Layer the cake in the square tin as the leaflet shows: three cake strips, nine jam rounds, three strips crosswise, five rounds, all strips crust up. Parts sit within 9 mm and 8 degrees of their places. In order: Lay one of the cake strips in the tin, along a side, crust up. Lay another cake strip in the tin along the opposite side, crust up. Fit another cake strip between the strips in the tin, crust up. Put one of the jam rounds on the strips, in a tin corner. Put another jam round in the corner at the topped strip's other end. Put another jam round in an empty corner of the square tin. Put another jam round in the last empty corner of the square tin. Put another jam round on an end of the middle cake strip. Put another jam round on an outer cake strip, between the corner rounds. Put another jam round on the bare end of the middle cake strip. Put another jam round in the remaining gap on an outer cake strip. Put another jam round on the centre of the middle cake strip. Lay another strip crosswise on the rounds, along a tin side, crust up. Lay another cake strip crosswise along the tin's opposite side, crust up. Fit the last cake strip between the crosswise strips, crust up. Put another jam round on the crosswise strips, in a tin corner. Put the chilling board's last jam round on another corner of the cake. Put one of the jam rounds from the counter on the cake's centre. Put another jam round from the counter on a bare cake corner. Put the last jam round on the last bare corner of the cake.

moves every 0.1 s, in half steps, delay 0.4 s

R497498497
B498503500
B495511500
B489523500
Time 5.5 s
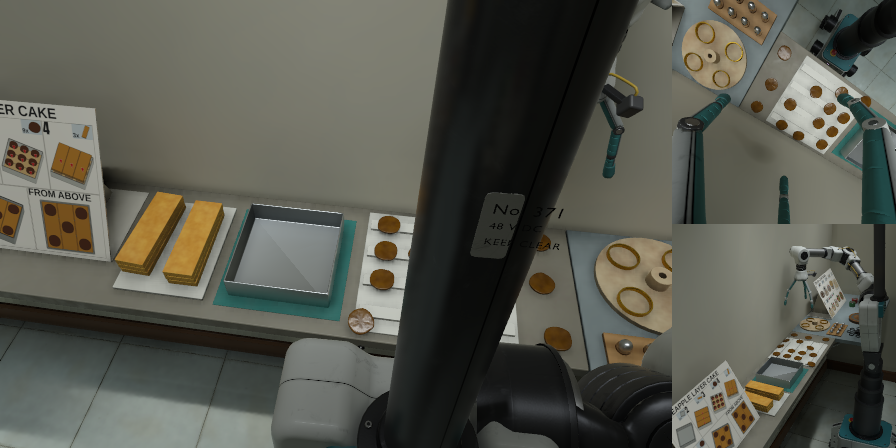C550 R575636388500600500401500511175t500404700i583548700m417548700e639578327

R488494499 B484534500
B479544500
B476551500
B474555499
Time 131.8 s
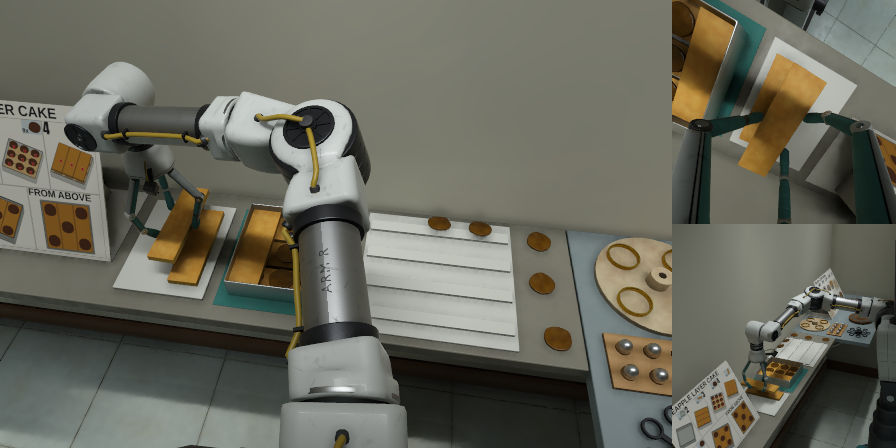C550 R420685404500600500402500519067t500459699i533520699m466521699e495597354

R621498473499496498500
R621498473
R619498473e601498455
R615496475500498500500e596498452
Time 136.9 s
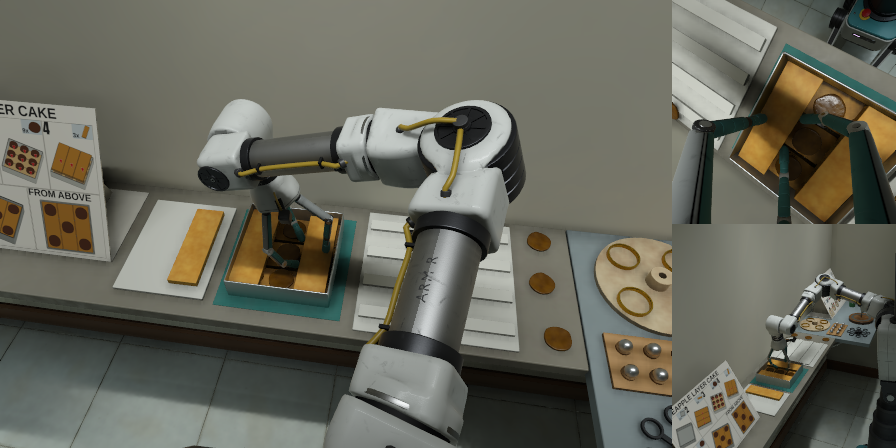C550 R481693392528596495405528515055t500465699i529517699m471517699e532593346

Rm499499500
Rm500499500
hold
hold
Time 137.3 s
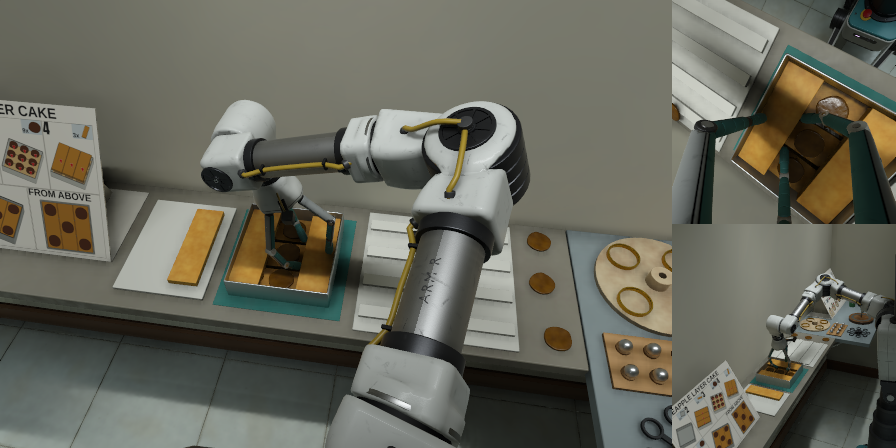C550 R482693392528596495405528515060t500463700i531518700m469519700e533593346

R492476500
R481456501t500497501i503502500m498501500
R453442506501500504500t500491501i508504500m493504500e474472503
R425448509502498509500t500487500i512507500m488507500
R399466514502498515500t500488500i511506500m489507500
R386484514503500518500
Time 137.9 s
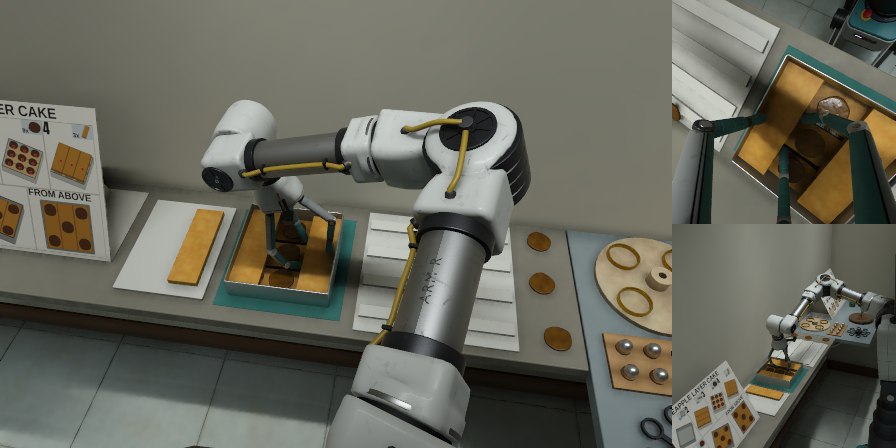C550 R482692392528596495405529515060t500463699i531518700m468518700e533593346

R382496515503500519500e442518522
R379498517503500519500e438518520
R379498517503500519500e439516517
R379502517502500521500e439524517
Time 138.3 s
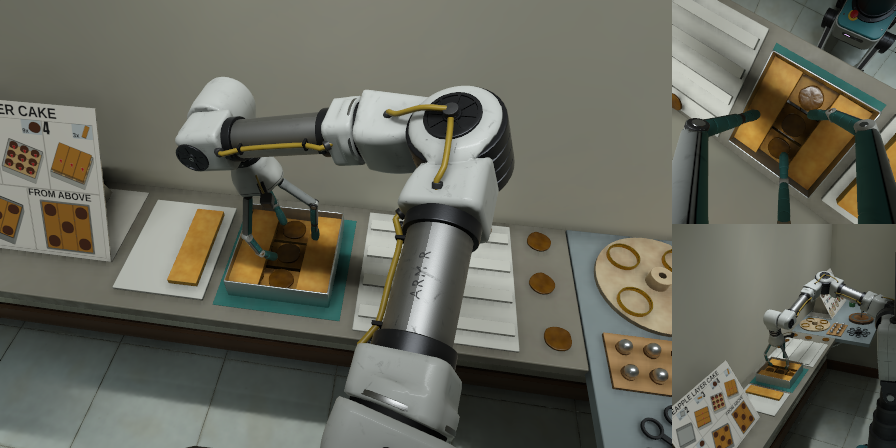C550 R471684394524597496404524515086t500450700i542525700m457525700e527589347

R381500517505500520500e438522514
R386500516503500518500e434526513
R401500512503500511500e435520509
R425498509
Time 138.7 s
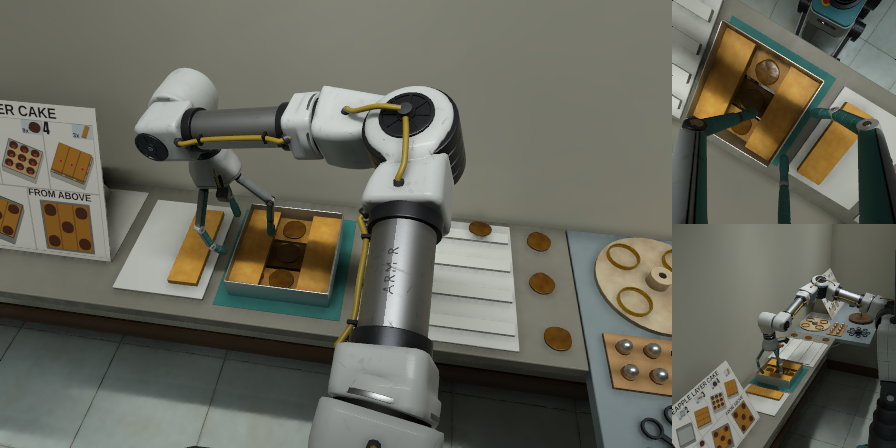C550 R449684397512599497402512515092t500448700i545526700m455526700e516592351

R455498504
hold
hold
hold
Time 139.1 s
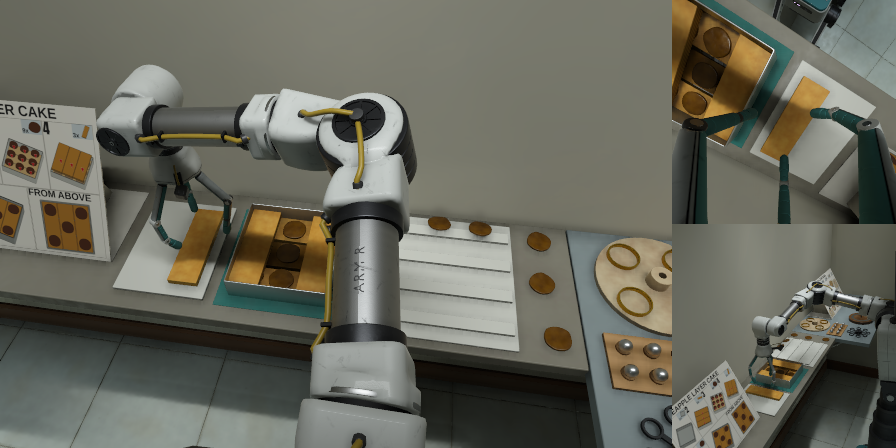C550 R428684401502600499401502515092t500448700i545526700m455526700e503595353

hold
hold
R499518498
R499540498
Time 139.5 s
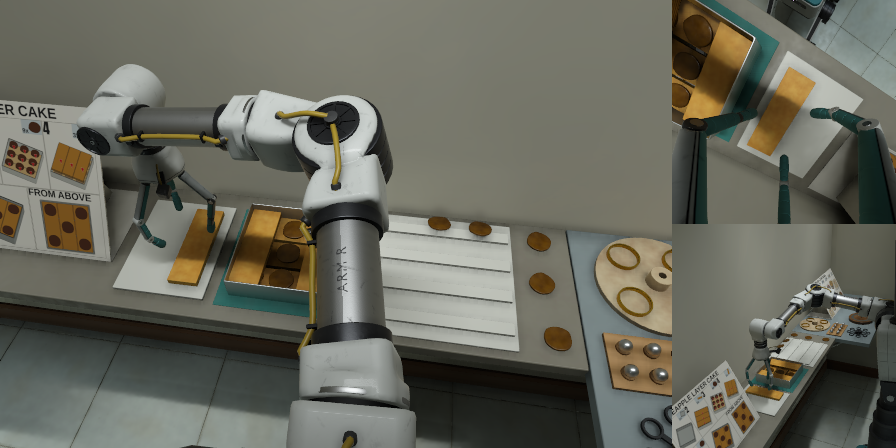C550 R422684401501600499401501515092t500448700i545526700m455526700e499596354

R499558498
R500560500
R498552499
R498540499t500502500i498499500m502498500e493522502
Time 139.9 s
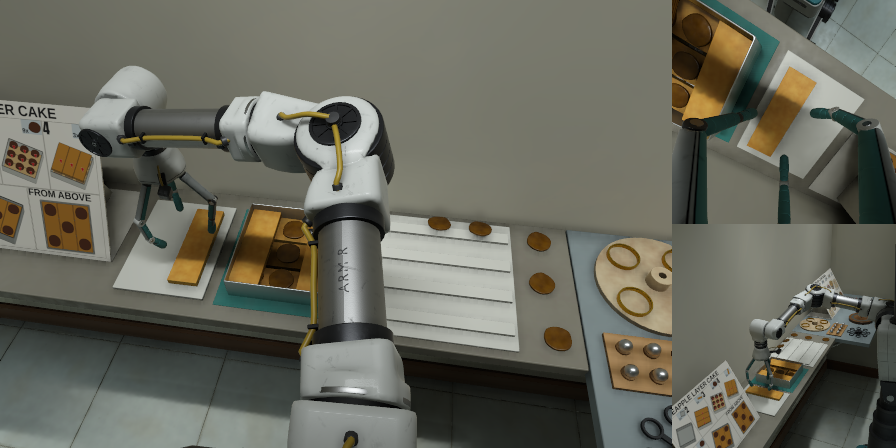C550 R422686401501600499401501515092t500448700i545526700m455526700e499597354

R499524498t500508500i493496500m507496500
R499510498t500511500i490494500m510494500
Rt500512500i490494500m510494500
Rt500501500i499499500m501499500
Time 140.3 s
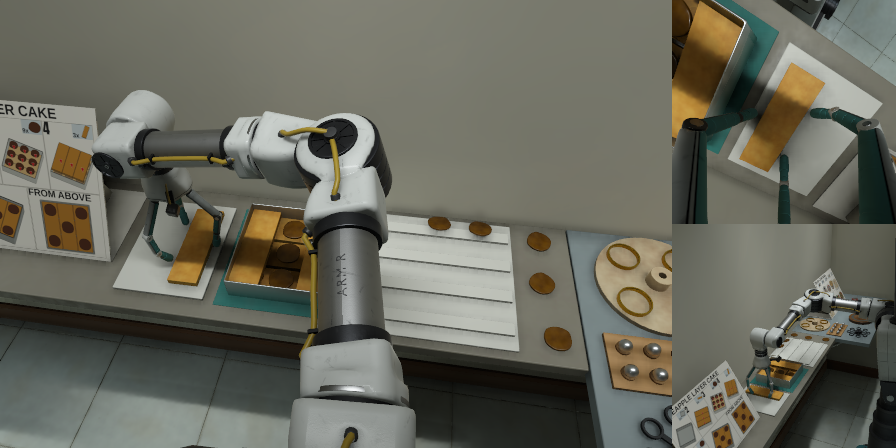C550 R422696402501600499401501515092t500448700i545526700m455526700e499603355

Rt500505499i496496499m504496499
hold
R499496498t500507499i495495499m506495499
R499492498
